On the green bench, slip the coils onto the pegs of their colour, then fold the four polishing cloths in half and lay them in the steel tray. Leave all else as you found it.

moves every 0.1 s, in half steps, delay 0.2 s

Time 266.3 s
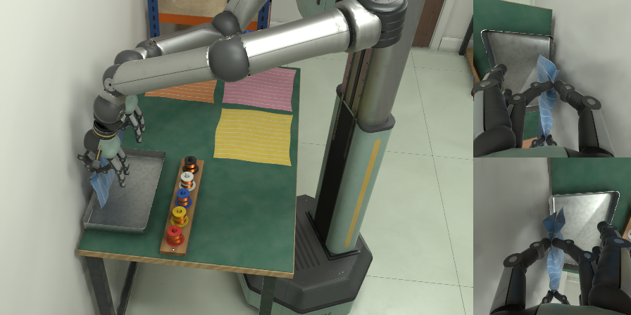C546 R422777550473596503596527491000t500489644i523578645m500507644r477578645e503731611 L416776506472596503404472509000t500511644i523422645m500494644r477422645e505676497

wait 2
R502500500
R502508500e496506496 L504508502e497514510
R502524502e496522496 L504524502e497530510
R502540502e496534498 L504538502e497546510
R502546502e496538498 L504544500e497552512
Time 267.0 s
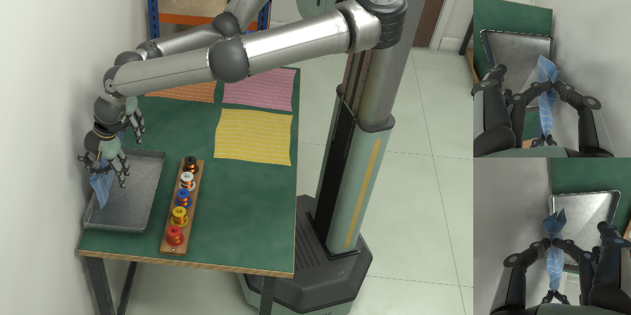C546 R422780550473596503596527491000t500489644i523578645m500507644r477578645e503733611 L416779507472596503404472509000t500511644i523422645m500494644r477422645e505679497

R502544502e496538498 L504544502e497552512
R502536502e496536496 L504534502e499544508
R502522502e496528496 L504520502e498532506
Re496510496 L504504500
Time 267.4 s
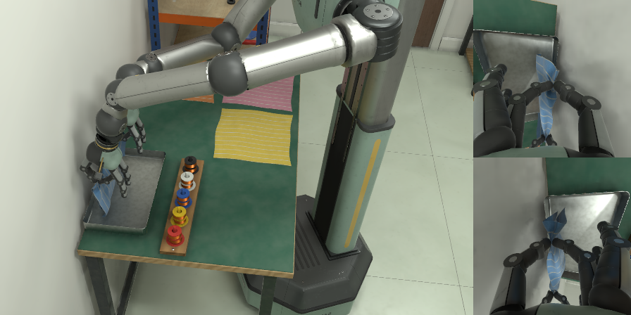C546 R422790550473596503596527491000t500489644i523578645m500507644r477578645e503743611 L416789507473596503404473509000t500511644i523422645m500494644r477422645e505689497

hold
hold
hold
hold
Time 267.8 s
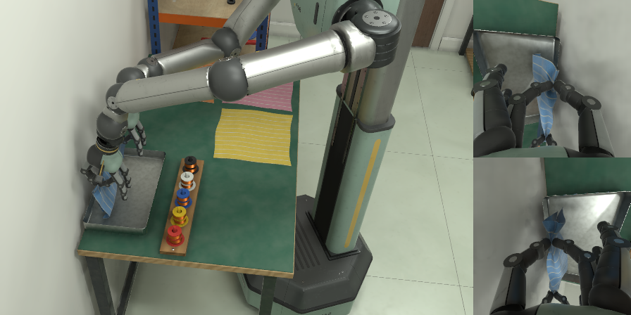C546 R422790550473596503596527491000t500489644i523578645m500507644r477578645e503745611 L416790506472596503404472509000t500511644i523422645m500494644r477422645e505690497

hold
R498498500500502504500 L498500502500502504500
R494500500501502508500 L494502502500502506500
R496506500 L498506500500500504500
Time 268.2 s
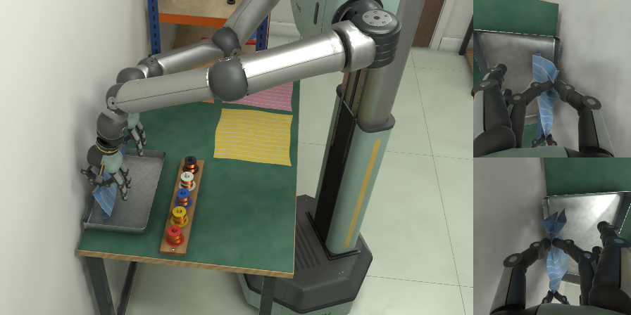C546 R422791550472596503595529490000t500489644i523578645m500507644r477578645e503744611 L415790506471596503405471510000t500511644i523422645m500494644r477422645e505690496

R500510500 L504510500
R510514501500500496500 L512512499500500496500
R518516501499500492500 L520514497499500492500
R520514499499500490500 L522514499499500492500
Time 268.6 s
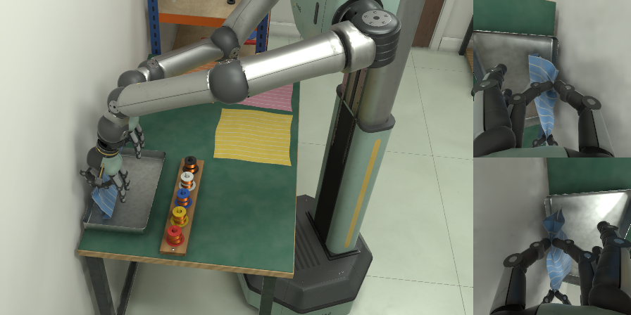C546 R421792550470595503595530490000t500489644i523578645m500507644r477578645e502744612 L415792506470595503405470510000t500511644i523422645m500494644r477422645e506691497

R518510499499500490500 L520512501499500490500
R518510499499500490500 L520510501497500488500
R518512501499500490500 L520510501497500490500
R520512501499500490500 L522510499497500490500
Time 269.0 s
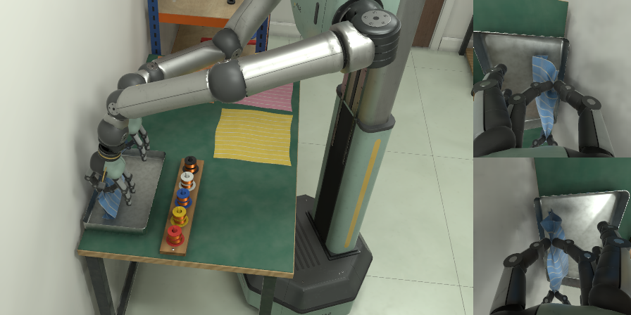C546 R425796549478598503597522490000t500489644i523578645m500507644r477578645e504745610 L419796506479598502403479510000t500511644i523422645m500494644r477422645e504694502

R520510499499500490500 L524510498499500490500
R522512499497500490500 L526510498499500490500
R524514498497500490500 L528512500499500490500
R526514498499500490500 L530512500497500490500
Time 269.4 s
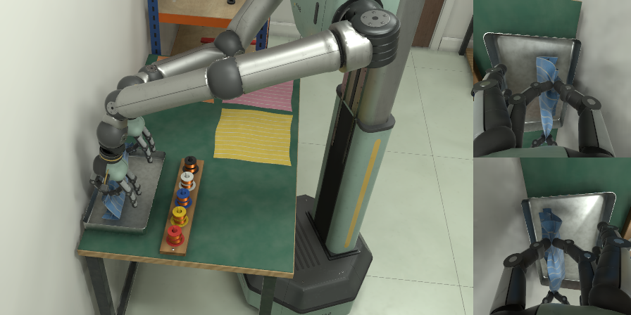C546 R430799549486599502598514490000t500489644i523578645m500507644r477578645e506745607 L423799505486599502402486510000t500511644i523422645m500494644r477422645e504697507

R526514498499500492500 L532514498497500490500
R526514500499500492500 L532514496499500492500
R526514498499500492500 L532514500499500492500
R526516498499500492500 L530514498499500492500
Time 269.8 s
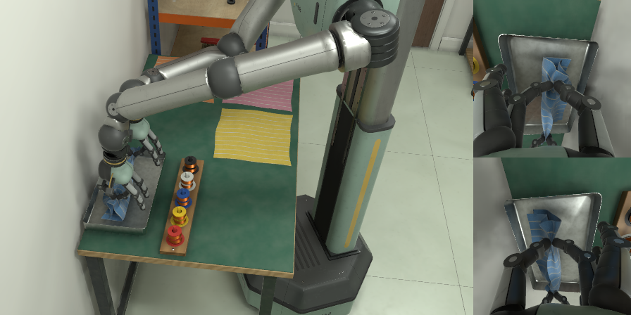C546 R435803549493600501599507489000t500489644i523578645m500507644r477578645e509747606 L429803505493600501401493511000t500511644i523422645m500494644r477422645e504700510

R524518498500500494500 L528516500500500494500
R522518501500500496500 L528516498
R524520498 L530518498498500498500
R524520498500500498500 L530518498500500498500
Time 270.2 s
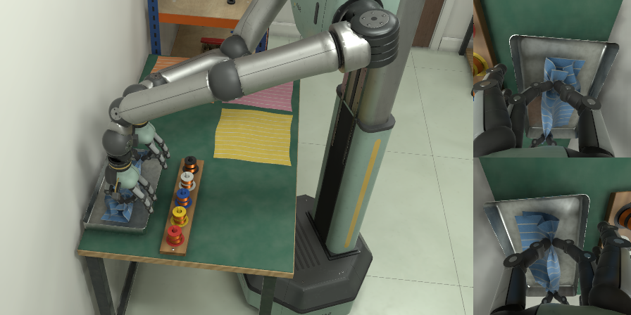C546 R440807548497600501599503490000t500489644i523578645m500507644r477578645e511748605 L433807504498600500401498511000t500511644i523422645m500494644r477422645e505702509

R524518498500500496500 L528518500500500496500
R520516501 L524514498
R516514501 L520512501
R510508501 L514506499
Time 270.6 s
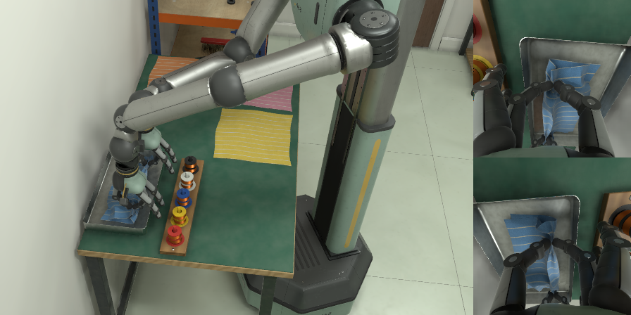C546 R444811547499600501599501490000t500489644i523578645m500507644r477578645e513749606 L438811504500600500401500511000t500511644i523422645m500494644r477422645e505703506

hold
hold
hold
hold
R502498502
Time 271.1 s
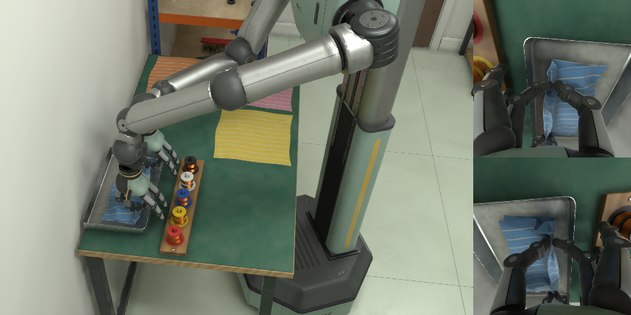C546 R446813547499600501599501490000t500489644i523578645m500507644r477578645e514750606 L439813504500600500401500511000t500511644i523422645m500494644r477422645e506703504

R502498504
hold
hold
hold
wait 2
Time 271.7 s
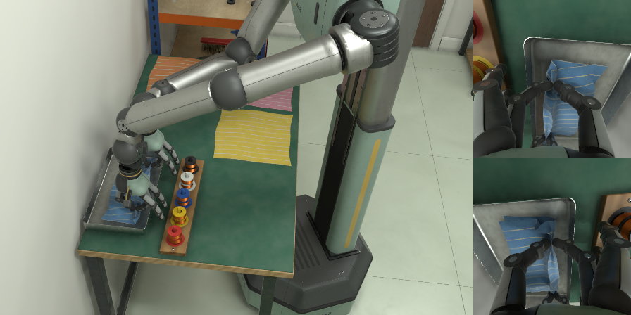C546 R446813548499600501599501490000t500489644i523578645m500507644r477578645e514750606 L439813504500600500401500511000t500511644i523422645m500494644r477422645e506703504

hold
hold
Re504498494
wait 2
Rt500509496i500502499m500487494r500502499 L508496501t500490496i500498499m500510495r500498499
R504496502t500502498i500511495m500497498r500511494 Lt500498498i500489495m500501499r500489495
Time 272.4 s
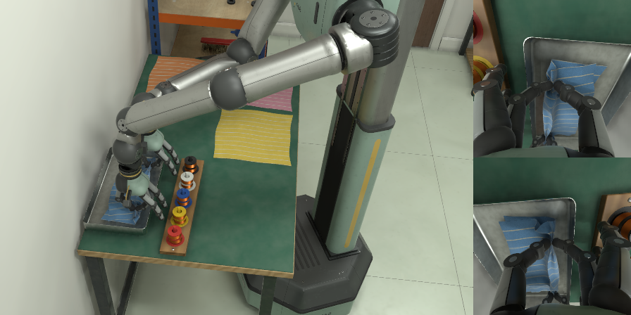C546 R446813548500600501599500490000t500489644i523578645m500507644r477578645e515750606 L439813504500600500401500511000t500511644i523422645m500494644r477422645e506703504

R506496500t500492500i500519489m500509501r500518489 L508494499t500507500i500481489m500490502r500481489
R508496499t500488501i500518488m500514502 L510494501t500511501i500478485m500485503r500478485
Rt500488502i500514489m500514503r500513491 L510494499t500512501m500485503
R506496502t500493501i500509493r500510492 L510494499t500507501m500492502
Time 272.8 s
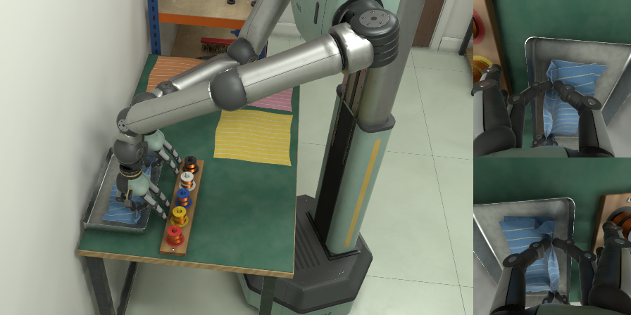C546 R446813547499600501599501490002t500488643i523588640m500508644r477587641e516751606 L440812504500600500401500511001t500512643i523412640m500492644r477412640e506702503

R508490501i500510493m500503500 L510490501
R510486501i500511491m500501500 L510486503i500496497r500499499
R512480501i500514488 L510480503i500495496
R512476501i500516486 L510474501
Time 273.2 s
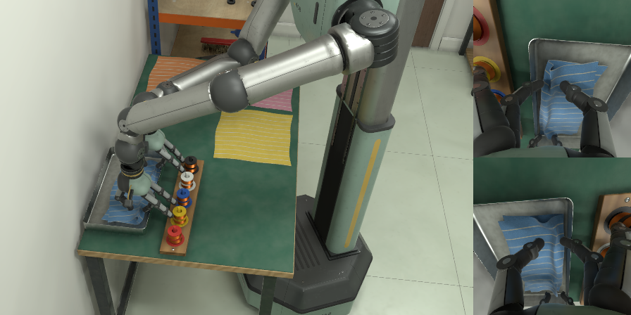C546 R447811547499600501599501490026t500478645i523592638m500521647r477601630e517751606 L441811503500600500401500511025t500522645i523401632m500479647r477397629e507700498

R510466501i500519482 L510466503i500495495
R510458499i500520482 L508458501i500499499
R506450500i500508492 L506450498i500501500
R500450502i500499500 L502450500i500501501
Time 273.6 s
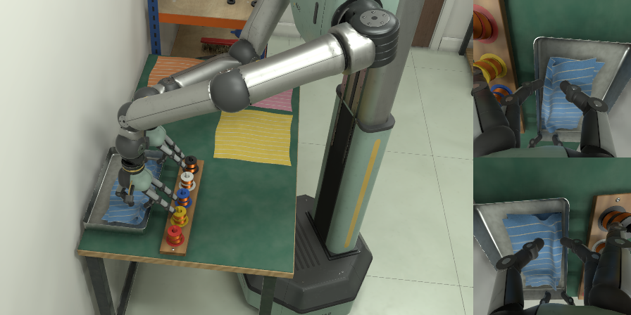C546 R448806548499600501599501490026t500477645i523603629m500521647r477602629e518752606 L442805504500600500401500511025t500522645i523397628m500479647r477397629e507694494

R498460502i500496504 L500460502
R500472502i500497503 L502472502
R500484502 L504484502
R502494502
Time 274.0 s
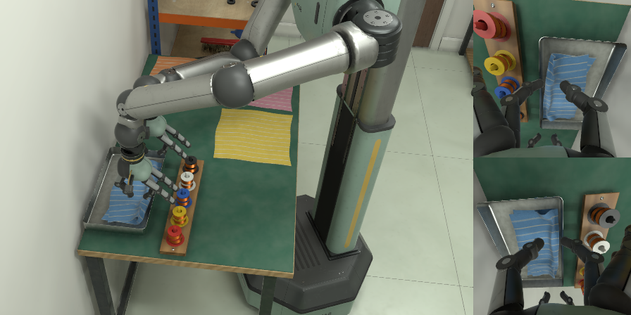C546 R448796547499600501599501490026t500477645i523605627m500521647r477602629e517751605 L442796503500600500401500511025t500522645i523397629m500479647r477397629e508688490

Ri500499501
hold
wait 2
R509498509t500496500m500504500 L510498507t500504500m500497500
R519498517t500493500m500507500 L521498517t500507500m500494500
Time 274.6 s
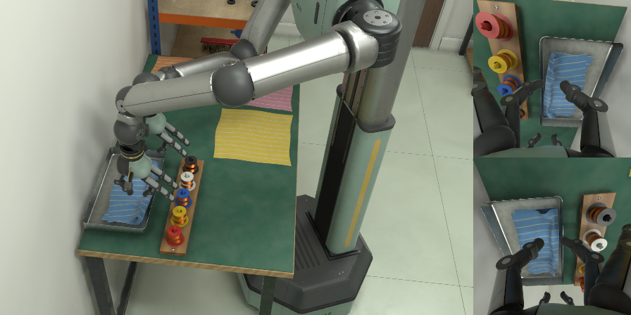C546 R448795547500600501599501490026t500477645i523603629m500521647r477602629e517751605 L442795503500600500401500511025t500522645i523397629m500479647r477397629e507688490

R502498502t500490500m500510500 L504496502t500510500m500490500
Rt500489500m500511500 Lt500511500m500489500
Rt500490500m500509500 Lt500510500m500490500
hold
